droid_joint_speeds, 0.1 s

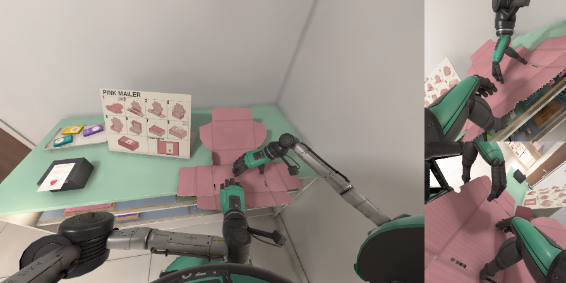R joints 15 44 -20 95 80 -75 -74, 420 -226 18, 5 2 -100, 6 100 2, 96, tips 15 -13 123, 21 106 124, 4 107 124, -13 107 122, -28 104 102. L joints 43 10 -100 109 -23 -92 89, 314 -127 46, 36 -7 -93, -91 18 -37, 64, tips 15 -5 124, 21 -84 125, 4 -84 125, -12 -85 122, -28 -87 109. Torso joints 279. Base. Head -8 42. Camera 119 -12 573, 68 -10 -73, -14 -99 1

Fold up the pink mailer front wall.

[-0.01, 0.00, 0.00, 0.01, 0.00, 0.00, 0.00, 0.00, 0.000, 0.000, 0.000, 0.000, 0.000, 0.000, 0.000, 0.000, 0.000, 0.000, 0.000, 0.000, 0.000, 0.000, 0.000, 0.23, 0.07, 0.43, 0.04, 0.64, 0.19, -0.44, 0.49, -0.003, -0.011, -0.002, 0.000, 0.000, 0.000, 0.000, 0.000, 0.000, 0.000, 0.000, 0.000, 0.000, 0.000, 0.000, 0.001, 0.000, 0.000, 0.00, 0.00, 0.00]
